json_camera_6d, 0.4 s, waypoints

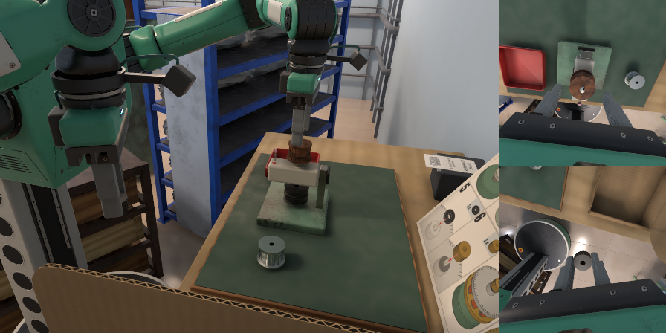R -162 38 433, -1 88 47, 20 47 -86, 28. L 102 -70 721, -2 88 47, -29 45 -85, 70. Camera 476, 1 -88 -47
{"right": {"position": [-0.162, 0.038, 0.433], "rotation": [0.981, -0.084, 0.177, 0.196, 0.466, -0.863], "gripper": 0.028}, "left": {"position": [0.102, -0.070, 0.721], "rotation": [0.957, 0.150, -0.250, -0.291, 0.445, -0.847], "gripper": 0.070}}

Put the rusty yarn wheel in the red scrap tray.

{"right": {"position": [-0.162, 0.038, 0.433], "rotation": [0.981, -0.083, 0.178, 0.196, 0.465, -0.863], "gripper": 0.000}, "left": {"position": [0.101, -0.040, 0.737], "rotation": [0.957, 0.150, -0.249, -0.290, 0.445, -0.847], "gripper": 0.070}}
